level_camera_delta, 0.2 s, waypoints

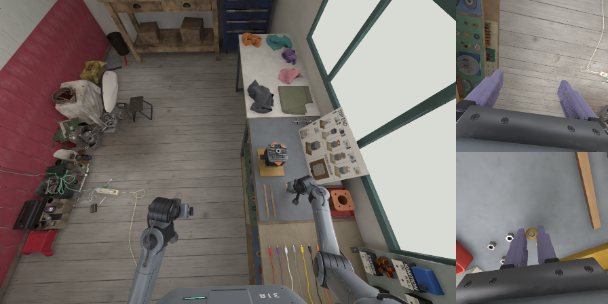R 387 958 158, 0 100 0, -97 0 24, 20. L -203 719 26, 0 100 0, -100 0 -3, 94. Base. Head -2 66. Camera 1007, 0 92 40, 100 0 0

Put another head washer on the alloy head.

R494447515500505500497 L500500500 B500500500
